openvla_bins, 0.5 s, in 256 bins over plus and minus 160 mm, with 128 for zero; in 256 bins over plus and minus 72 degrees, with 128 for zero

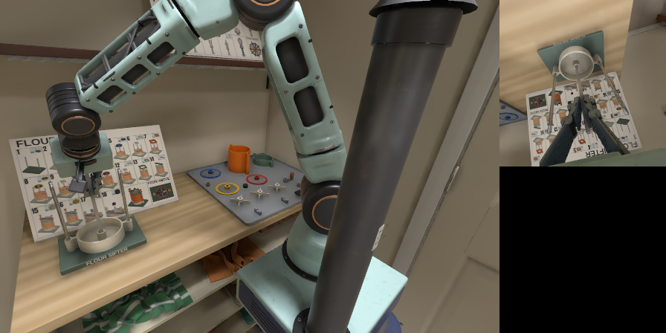R -405 57 591, -41 53 74, -78 21 -59, 7. Base. Camera 499, 6 -91 -40

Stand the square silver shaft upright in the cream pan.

127 132 130 128 128 128 38 128 128 128
